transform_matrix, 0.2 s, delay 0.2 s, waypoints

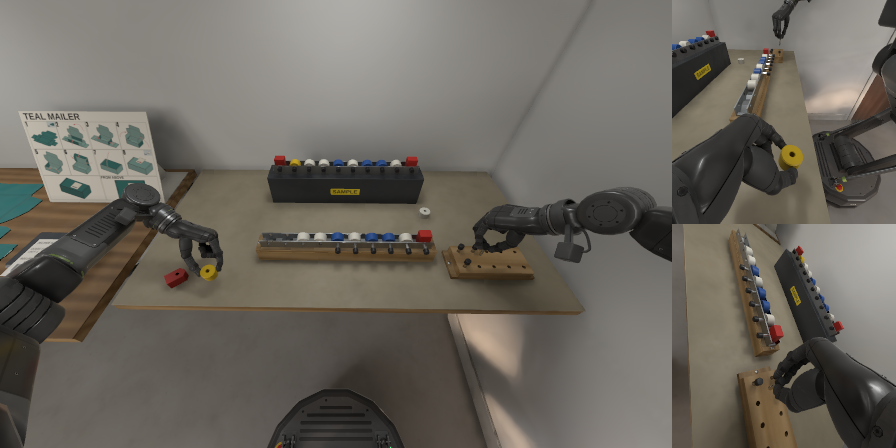R 440 -360 135, 9 -5 -99, 71 71 3, 6, tips 15 35 124, 24 56 125, 6 57 125, -10 41 58, -21 40 53. L 421 321 64, -58 -20 -79, -29 96 -3, 16, tips 15 -24 124, 15 -68 125, 7 -43 65, -10 -41 58, -21 -40 52. Base. Head 0 45. Camera 92 -1 585, 68 0 -73, 0 -100 0
right matrix: -0.703 0.706 0.088 0.440 0.705 0.708 -0.049 -0.360 -0.097 0.027 -0.995 0.135; gripper: 0.006; thumb: 0.015 0.035 0.124; index: 0.024 0.056 0.125; middle: 0.006 0.057 0.125; ring: -0.010 0.041 0.058; little: -0.021 0.040 0.053
left matrix: -0.763 -0.293 -0.576 0.421 -0.215 0.956 -0.201 0.321 0.609 -0.029 -0.792 0.064; gripper: 0.016; thumb: 0.015 -0.024 0.124; index: 0.015 -0.068 0.125; middle: 0.007 -0.043 0.065; ring: -0.010 -0.041 0.058; little: -0.021 -0.040 0.052
base: 0.000 0.000 0.000
head: -0.001 0.783

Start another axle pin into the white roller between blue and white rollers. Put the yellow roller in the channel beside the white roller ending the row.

right matrix: -0.761 0.514 0.395 0.425 0.478 0.857 -0.194 -0.261 -0.438 0.041 -0.898 0.148; gripper: 0.000; thumb: 0.017 0.052 0.118; index: 0.022 0.048 0.122; middle: 0.006 0.049 0.121; ring: -0.010 0.044 0.055; little: -0.022 0.042 0.051
left matrix: -0.974 -0.165 -0.154 0.459 -0.153 0.984 -0.087 0.248 0.166 -0.061 -0.984 0.106; gripper: 0.002; thumb: 0.017 -0.042 0.120; index: 0.018 -0.049 0.119; middle: 0.007 -0.044 0.063; ring: -0.010 -0.040 0.058; little: -0.021 -0.041 0.052
base: 0.000 0.001 0.000
head: -0.004 0.778
